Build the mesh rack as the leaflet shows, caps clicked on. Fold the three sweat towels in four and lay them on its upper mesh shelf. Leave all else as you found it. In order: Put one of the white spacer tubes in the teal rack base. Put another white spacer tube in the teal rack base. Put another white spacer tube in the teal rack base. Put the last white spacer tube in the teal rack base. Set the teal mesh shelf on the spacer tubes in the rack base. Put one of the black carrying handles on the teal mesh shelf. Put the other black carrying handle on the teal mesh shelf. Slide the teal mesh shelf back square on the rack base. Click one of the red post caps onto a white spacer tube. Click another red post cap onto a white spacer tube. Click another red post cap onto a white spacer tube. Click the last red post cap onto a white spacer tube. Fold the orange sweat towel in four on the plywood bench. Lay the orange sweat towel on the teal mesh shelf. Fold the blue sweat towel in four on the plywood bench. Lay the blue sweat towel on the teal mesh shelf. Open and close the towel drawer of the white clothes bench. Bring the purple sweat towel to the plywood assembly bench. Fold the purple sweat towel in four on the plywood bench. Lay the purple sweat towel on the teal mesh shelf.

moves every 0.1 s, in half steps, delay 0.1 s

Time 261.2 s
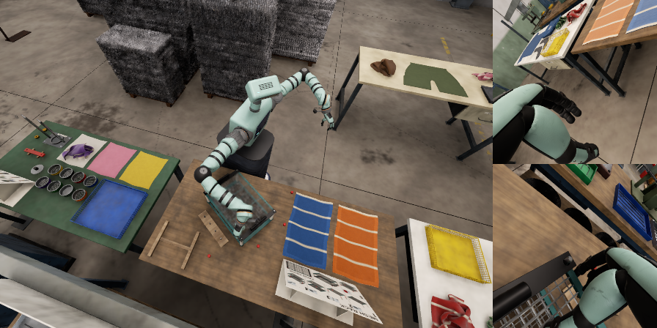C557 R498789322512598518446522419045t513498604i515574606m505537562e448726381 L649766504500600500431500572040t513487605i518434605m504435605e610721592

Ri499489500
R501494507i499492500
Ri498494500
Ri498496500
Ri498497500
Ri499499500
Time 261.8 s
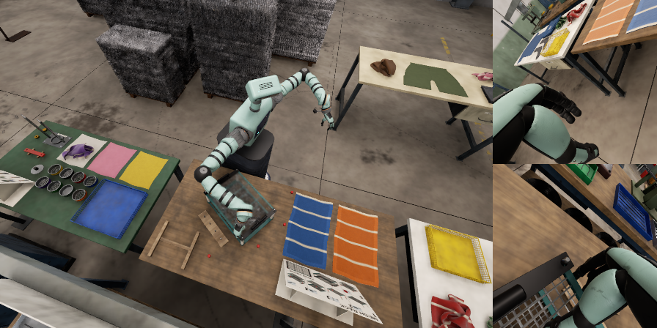C557 R498788323512598519446522419043t513498605i513571607m505537562e448726381 L649766504500600500431500572040t513487605i518434605m504435605e610721592

Ri500501500
R507496505500498500500i500503500
R514496508500496500500i500504499
R522496509501492498500i500504499
R530496511501490498500i501502500
R538496514498490499500
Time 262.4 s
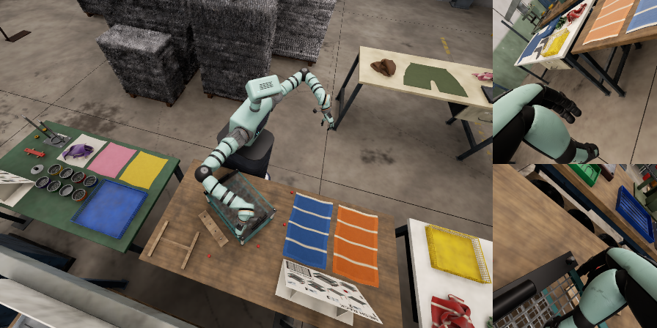C557 R501788324512597519449523417048t513498605i511580605m505537562e449725380 L649766504500600500431500573040t513487605i518434605m504435605e610721592

R541496516498490499500
R544494519501488498500i505489503
R545494522501486498500i506486503
R545494522501486498500i506482504
R544494523501488498500i506479505
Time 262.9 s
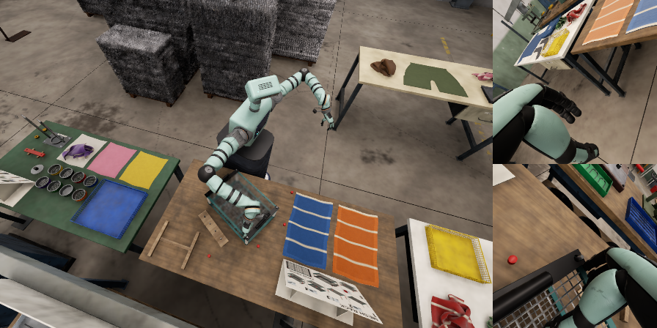C557 R510788327509598520456522413053t513498605i509592602m505537562e455719378 L649766504500600500431500573040t513487605i518434605m504435605e610722592

R543494527501488498500i505478505
R542494529501486498500i505476505
R540494528501486498500i504474504
R539496530501488498500i503474504
R539496532501488498500i502473503
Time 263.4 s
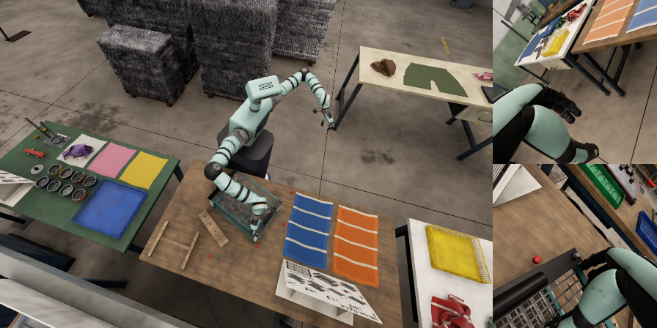C557 R520788331507598521466522408052t513498605i514588603m505537562e465710377 L649766504500600500431500572040t513487605i518434605m504435605e610721592

R536494533501488498500i501474502
R534494532501488498500i501479501
R532496531501488498500i499485500
R530494531501488498500i499488500
R532492531501488498500i499488500
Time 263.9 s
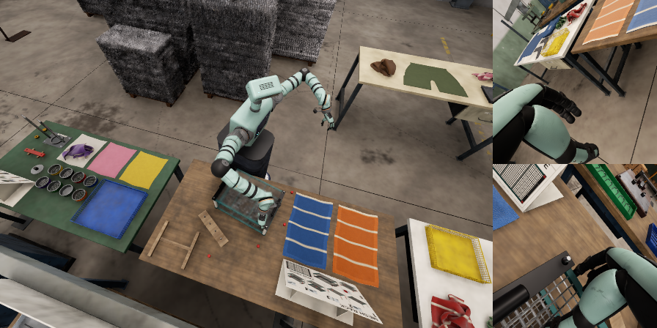C557 R530789338505598521476522405045t513498604i516574607m505537562e473704378 L649766504500600500431500572040t513487605i518434605m504435605e610721592

R533494534500488500500i500489500
R534494537500488500500i500489500
R534494538501488498500i500489500
R530494537501488498500i500488500
R525494533500490500500
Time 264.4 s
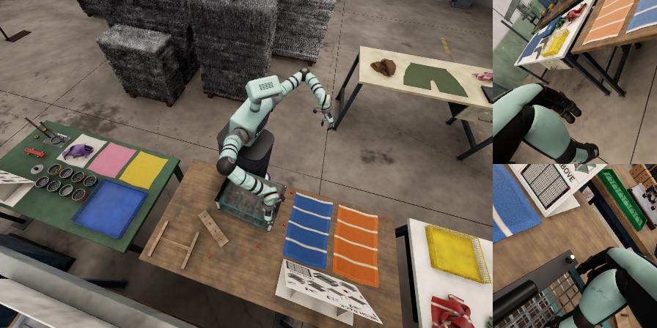C557 R538789345503598522487522403048t513498604i513580606m505537562e480700378 L649766504500600500431500572040t513487605i518434605m504435605e610721592

R520494528500492500500
R516494524
R510494517501496498500
R505494513
Ri501485502
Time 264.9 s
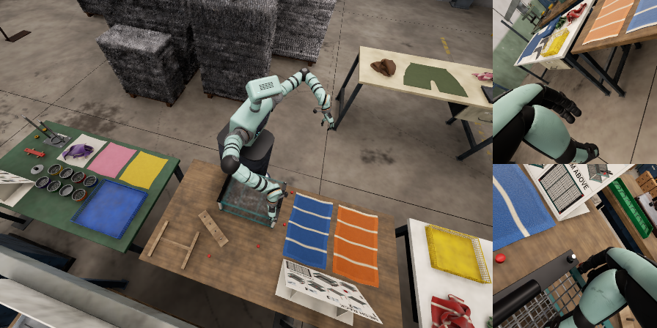C557 R543788349501598522493522403048t513498604i512581605m505537562e484698379 L649766504500600500431500572040t513487605i518434605m504435605e610721592

hold
hold
hold
Ri500489501
Ri500490501
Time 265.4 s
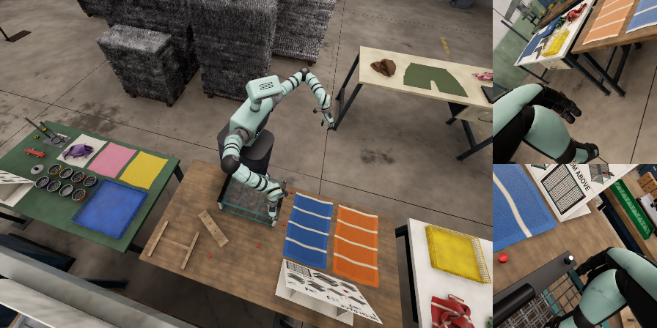C557 R544788350502598522493522403046t513498604i513577606m505537562e484698379 L649766504500600500431500572040t513487605i518434605m504435605e610721592

Ri500492500
Ri500493500
Ri500494500
Ri500495500
Ri500496500
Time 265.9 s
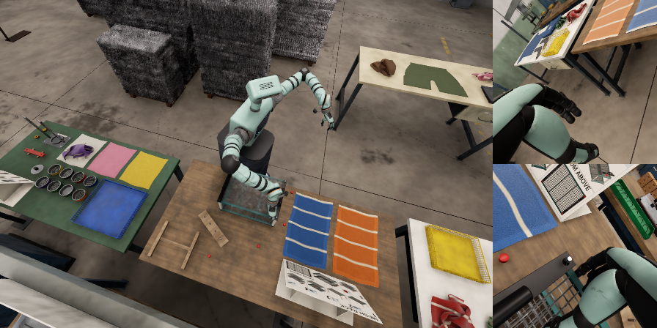C557 R544788350502598522493522403046t513498604i513576606m505537562e484698379 L649766504500600500431500572040t513487605i518434605m504435605e610721592

Ri500498500
Ri500499500
R497490501t500497500i500503501
R495478496500498500500t500493499i500508499e486506498
R492462492500496500500i500509498
R491442492498492499500i500508498
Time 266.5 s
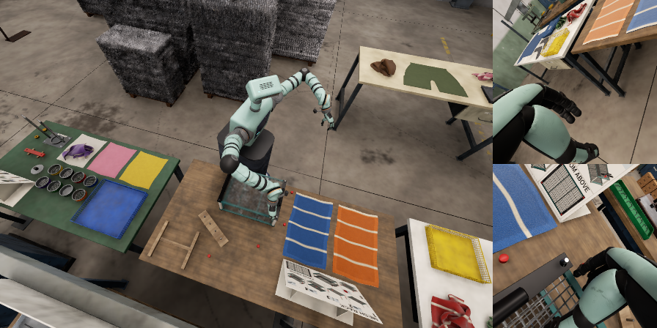C557 R544786350502598522494522403051t513495604i513579606m505537562e482698379 L649766504500600500431500572040t513487605i518434605m504435605e610721592

R480432491496488498500
R455440494496486500500
R435458500494482499500e385632483
R423482502494480498500e393666495
R413494500496482498500e415642520
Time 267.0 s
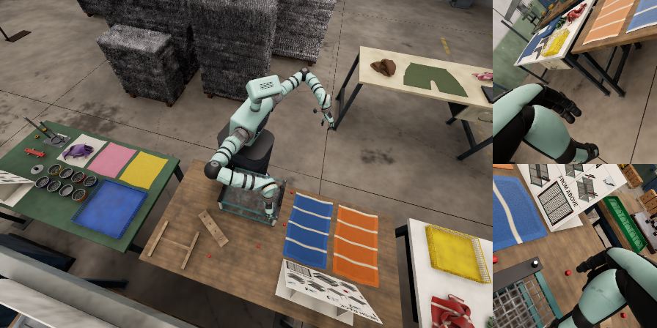C557 R535772348500598519506519402058t513491604i513587604m505537562e459716377 L649766504500600500431500573040t513487605i518434605m504435605e610721592

R411496499496482500500e428612536
R412496501493482501500e436594547
R414494502493482501500
R412494501494482499500
R410496501494482499500
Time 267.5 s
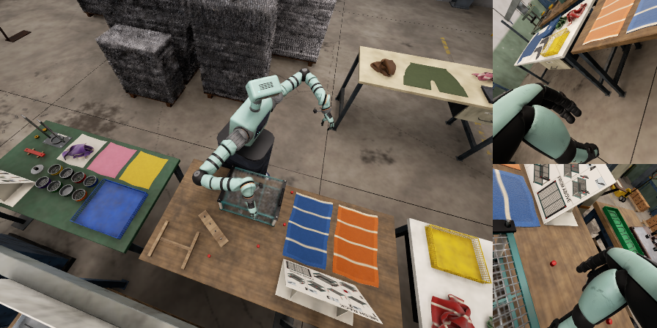C557 R512771347500599514524514404058t513491604i513587604m505537562e439748387 L649766504500600500431500572040t513487605i518434605m504435605e610722592

R410496501496482500500
R410496501495482502500e476554555
R413496500493482501500e484552552
R413494500494482499500e488542547
R412494501496482500500e487532545
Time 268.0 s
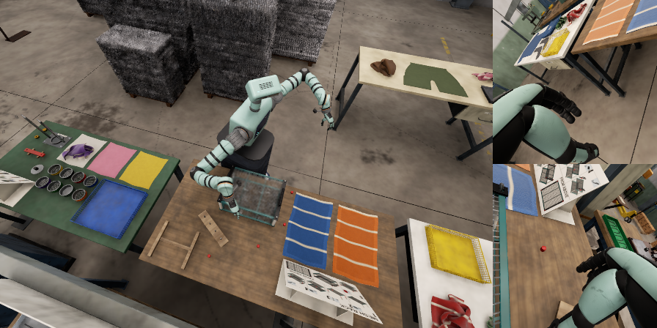C557 R488770347499600508541508409058t513491604i513587604m505537562e431765404 L649766504500600500431500572040t513487605i518434605m504435605e610722592

R412496501496484500500e492528540
R414504502496484500500e498530536
R418518504496484500500e503534534
R424532504496486500500e509540534
R432544506496490498500e514542532
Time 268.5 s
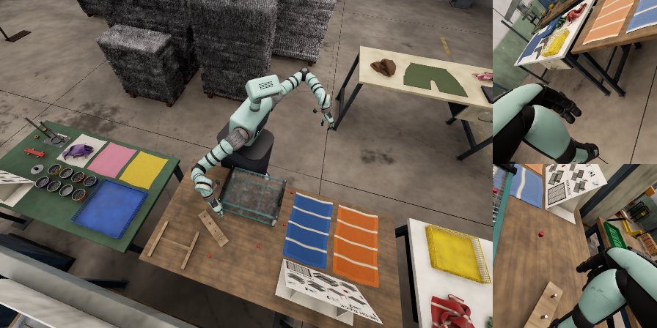C557 R464772347499600503556503417058t513491604i513587604m505537562e430775415 L649766504500600500431500572040t513487605i518434605m504435605e610722592

R436552507497492501500e519540528
R438554508497490501500e523538523
R445558507497492501500e527538518
R459568504497494501500e535542515
R478574501e544544510
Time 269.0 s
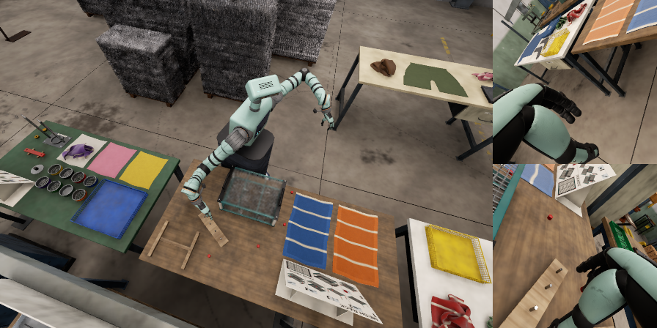C557 R447787349500600500563500423058t513491604i513587604m505537562e436787422 L649766504500600500431500572040t513487605i518434605m504435605e610722592

R491578501e551544509
R497574501e551542507
R499562502e543532506
R501548503e533522503
R499532502e522514501
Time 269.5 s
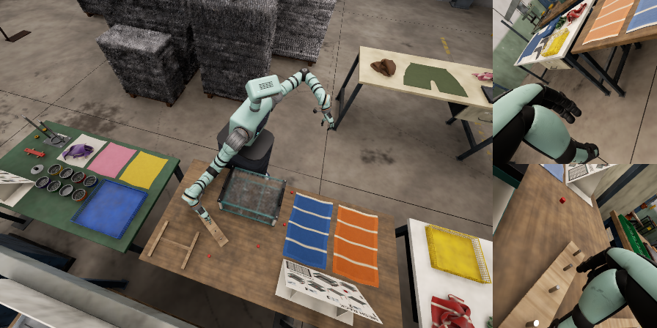C557 R444808349500600500564500424058t513491604i513587604m505537562e449798424 L649766504500600500431500572040t513487605i518434605m504435605e610722592

R497518501e511508500
Re504504500
R499498502
hold
hold
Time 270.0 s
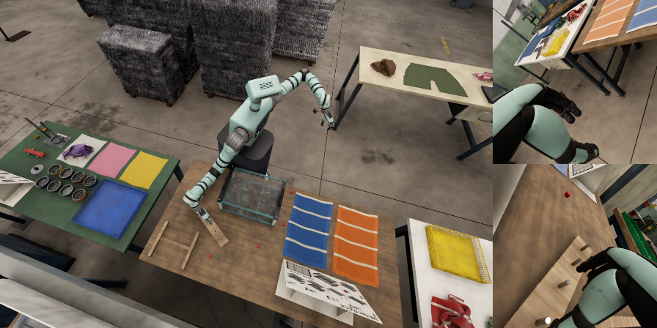C557 R444814349500600500564500423058t513491604i513587604m505537562e452800425 L649766504500600500431500572040t513487605i518434605m504435605e610722592

Re483492508
R498496499e446474529
Re418454543
Re411438545
Re413426541
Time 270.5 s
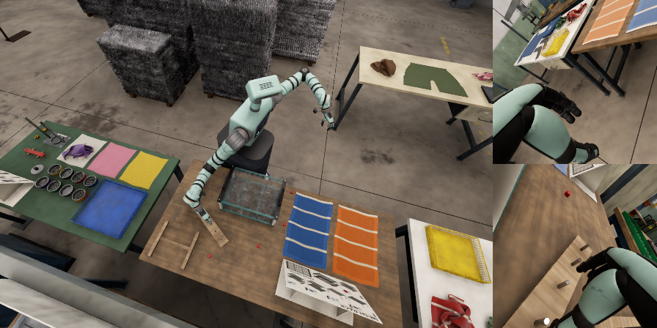C557 R444814348499600500564501423058t513491604i513587604m505537562e442795430 L649766504500600500431500572040t513487605i518434605m504435605e610722592

Re418416528
Re425406518
Re434400511
Re444394498
Re455390487
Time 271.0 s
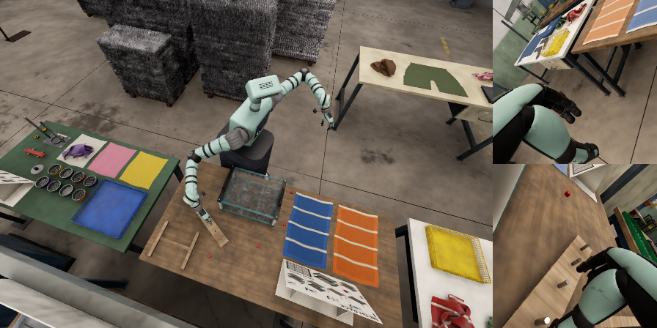C557 R444814348499600500564500423058t513491604i513587604m505537562e421771437 L649766504500600500431500572040t513487605i518434605m504435605e610722592

Re471412486
hold
R499498502
hold
hold
R499502502t500504501
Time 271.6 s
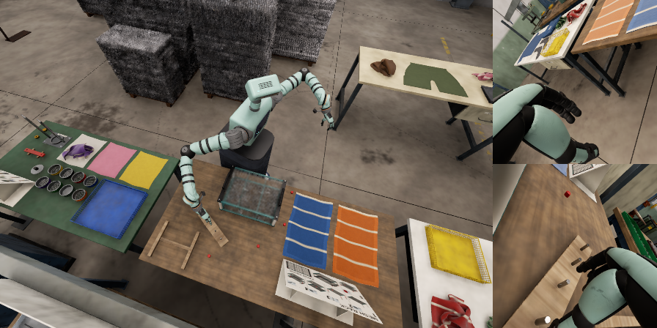C557 R444814349500600500564500423058t513491604i513587604m505537562e414754434 L649766504500600500431500572040t513487605i518434605m504435605e610721592

R499508502t500508502i500495501m500500499e504516500
R500516500t500502501i500498501m500500501e508528501
R502522501i500498500e510532502
R502520501m500500501e509526499
R499518502
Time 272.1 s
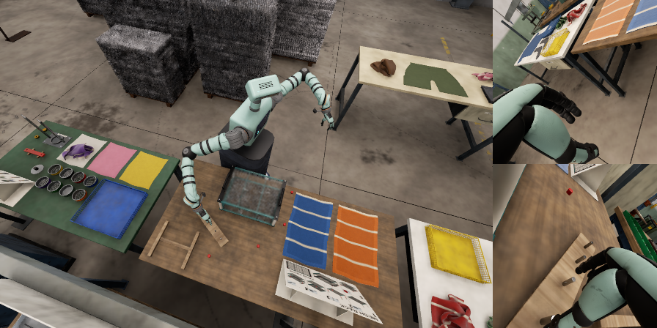C557 R444818349500600500564500423054t513494605i513585605m505536563e416759435 L649766504500600500431500572040t513487605i518434605m504435605e610721592

R499512502i500501500
R500506500
R500500500501500498500
hold
hold
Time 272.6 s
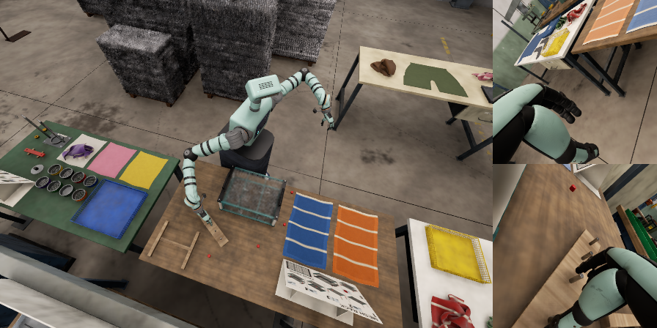C557 R444821349500600500564500423055t513494605i513585605m505536563e417762435 L649766504500600500431500572040t513487605i518434605m504435605e610721592

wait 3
R500498500
hold
hold
Rt500502500i500496500
R499498502t500505500i500494500
Ri500494500
Rt500504500i500495500
Rt500504500i500494500
Rt500504500i500494500
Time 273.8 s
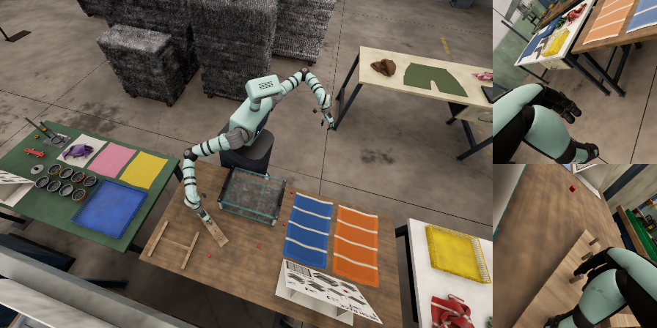C557 R444821349501600500564500423045t513499605i513577605m505536563e417762435 L649766504500600500431500572040t513487605i518434605m504435605e610721592

Rt500501500i500498500
Rt500505501i500495501m500500498
Rt500509501i500492501m500500497
hold
Ri500492500m500500497
Rt500505500i500495500m500500497
Rt500505499i500494499
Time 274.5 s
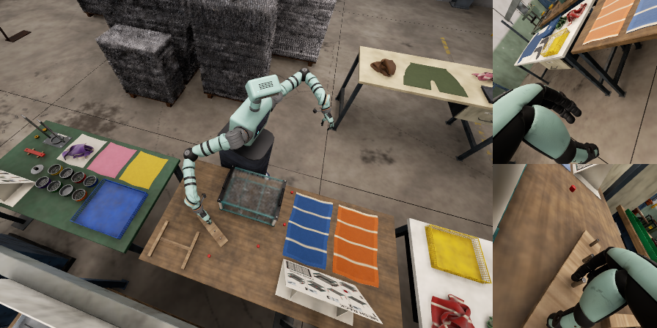C557 R444821349501600500564500423033t513507605i513569606m505537560e417762435 L649766504500600500431500572040t513487605i518434605m504435605e610721592

Rt500506499i500494499m500500497
Rt500507499i500492499
Rt500508499i500492499m500500497
Rt500501500i500499500m500500506
Rt500504500i500497500
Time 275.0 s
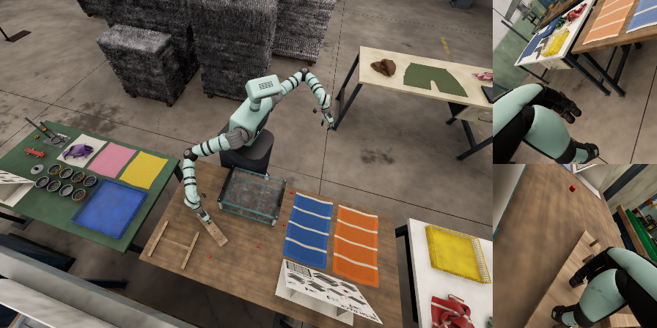C557 R444821349501600500564500423019t513516604i513559605m505537556e417762435 L649766504500600500431500572040t513487605i518434605m504435605e610721592

hold
Rt500504500
Rt500504500i500497500
Rt500504500
Rt500504500i500497500
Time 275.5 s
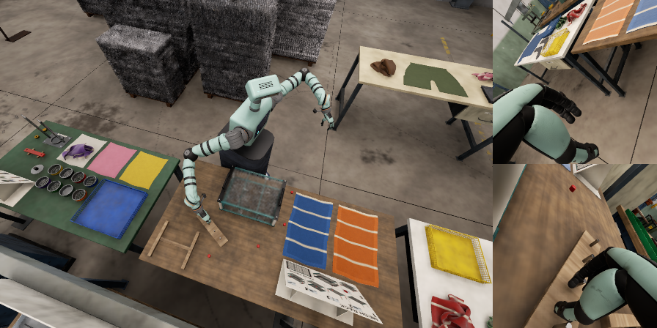C557 R444821349501600500564500423013t513521604i513556605m505537562e417762435 L649766504500600500431500572040t513487605i518434605m504435605e610721592

Rt500504500i500497500
Rt500504500i500497500
Rt500504500i500497500
Rt500504500i500497500
Rt499504500i500497500
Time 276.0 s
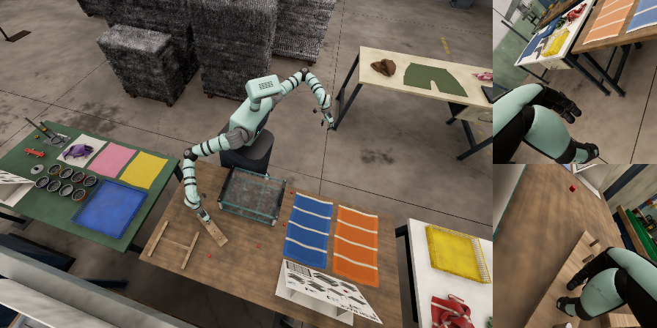C557 R444821349501600500564500423005t513527604i513552605m505537562e417762435 L649766504500600500431500572040t513487605i518434605m504435605e610721592

Rt499504500i500497500
Rt499504500i500496500
Rt500505500
Rt500505500i500496500
R500494500t500494500i499506500
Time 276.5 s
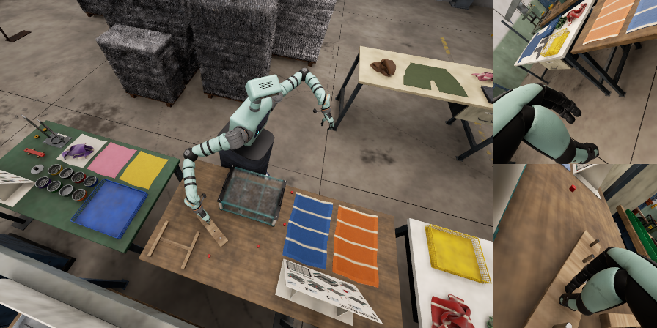C557 R444821349501600500564500423000t513533605i514547605m505537562e417762435 L649766504500600500431500572040t513487605i518434605m504435605e610721592

R502484501t500487500i499512500
R502474501t500481500i499517500
R504466495t500480500i500519500e500498496
R510466482t500481500i500519500e504506485
R513478464500498500500t500481500i500518500e509506465
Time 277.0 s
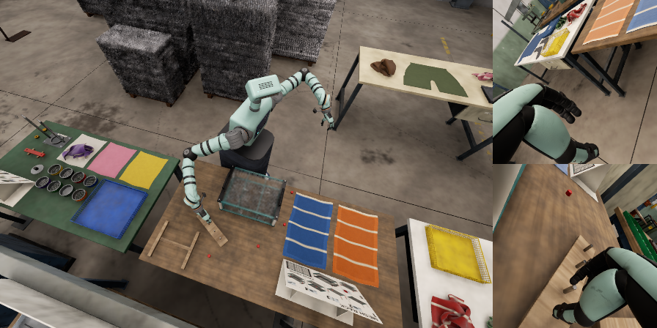C557 R445816347501600500564500423025t513514605i513565605m505537562e416760435 L649766504500600500431500572040t513487605i518434605m504435605e610721592

R516492452t500483500i500517500
R518498449500498500500t500485499i500513499
R518496449
R517494451499498502500i500503499
R517496451
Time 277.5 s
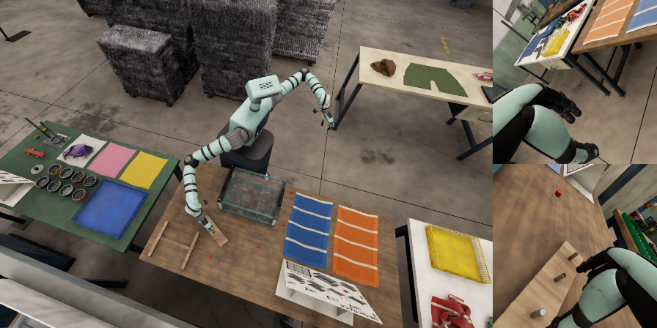C557 R450814334501600501566500425058t513492604i513587604m505537562e420762422 L649766504500600500431500572040t513487605i518434605m504435605e610722592

R518496449498498499500
R519496450498498499500
R519498451
R514506458
R509524473
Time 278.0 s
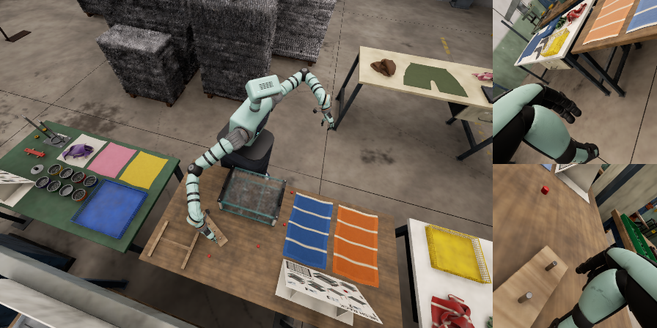C557 R455815320501600501567500426058t513491604i513585605m505537562e427763408 L649766504500600500431500572040t513487605i518434605m504435605e610722592

R505538489
R501538498
R499530502500498500500
R498518504
R498508504
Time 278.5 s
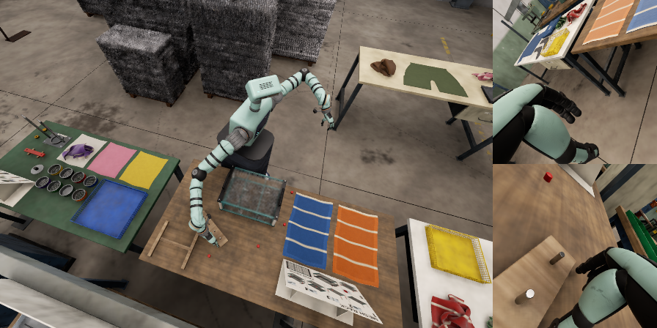C557 R456824317501600501568500426058t513491604i513585605m505537562e433768403 L649766504500600500431500572040t513487605i518434605m504435605e610722592

R499502502
hold
hold
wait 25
Re494486499
Re482452490
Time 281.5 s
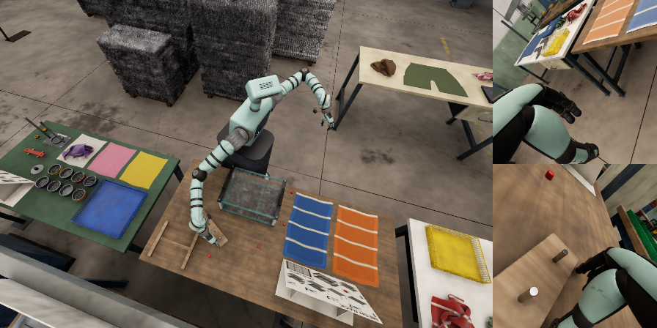C557 R456825317501600501568500426058t513491604i513585605m505537562e433769403 L649766504500600500431500572040t513487605i518434605m504435605e610722592

Re480428481
Re488428477
Re497430477
Re504436476
Re510446472
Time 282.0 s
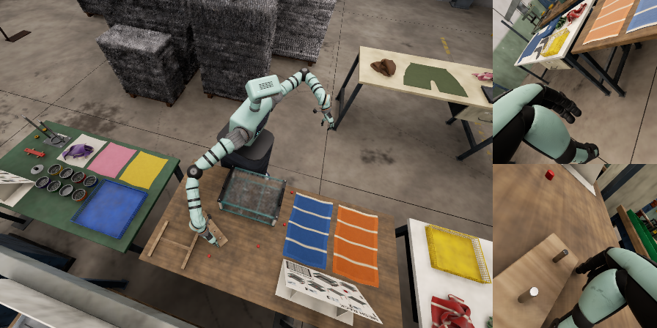C557 R456825317500600501568500426058t513491604i513585605m505537562e430752398 L649766504500600500431500572040t513487605i518434605m504435605e610721592

Re516448474
Re515458476
hold
hold
hold
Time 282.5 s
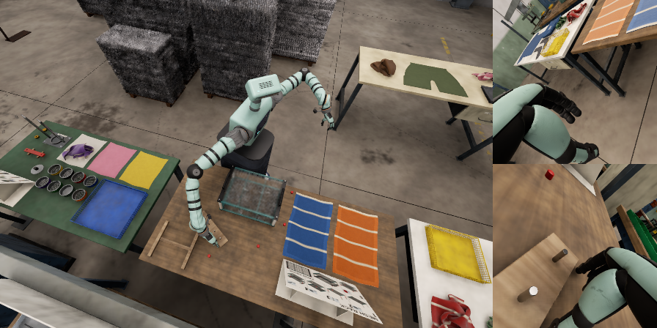C557 R456825317500600501568500426058t513491604i513585605m505537562e433741392 L649766504500600500431500572040t513487605i518434605m504435605e610721592

hold
hold
R499496502
hold
R500496504
R503496508497500501500
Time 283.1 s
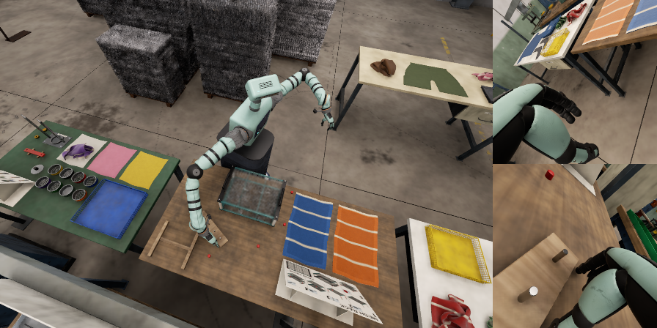C557 R456826317501600501568500426058t513491604i513585605m505537562e433741392 L649766504500600500431500572040t513487605i518434605m504435605e610721592

R509494510
R514494513500496500500
R518494514500492500500
R519496512500490500500
R519496511500490500500e496510505
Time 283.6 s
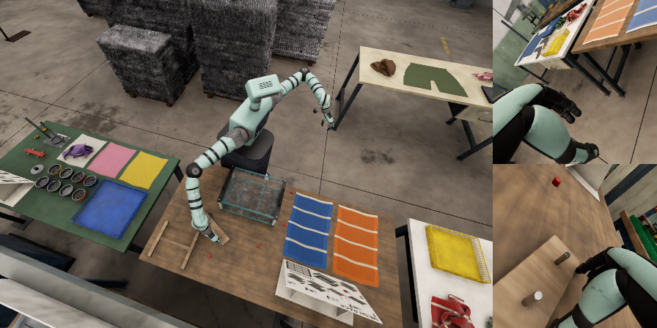C557 R459825319500600500570500429058t512491604i513585605m505537562e432739393 L649766504500600500431500572040t513487605i518434605m504435605e610721592

R519496511500490500500t501500500
R517496512500490500500
R517496512500488500500
R519496511500488500500e498510506
R519496511500490500500
